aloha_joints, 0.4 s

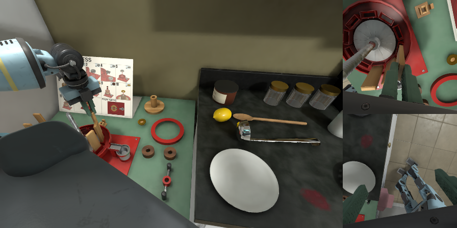R joints 130 57 -75 114 -60 115 -74, 349 -276 1261, 0 0 -100, -64 -76 -1, 110. L joints 57 96 -48 108 -88 83 -88, 340 546 1003, 0 1 -100, 98 -19 0, 8. Torso joints 486. Base. Head 33 43. Camera 124 45 1414, 61 40 -68, 54 -84 0
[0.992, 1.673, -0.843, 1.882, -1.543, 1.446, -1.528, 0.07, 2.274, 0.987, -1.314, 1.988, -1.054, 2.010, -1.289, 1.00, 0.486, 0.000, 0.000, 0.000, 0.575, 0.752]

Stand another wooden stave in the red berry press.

[0.954, 1.661, -0.883, 1.874, -1.572, 1.374, -1.524, 0.00, 2.274, 0.988, -1.314, 1.988, -1.054, 2.010, -1.289, 1.00, 0.486, 0.000, 0.000, 0.000, 0.574, 0.752]
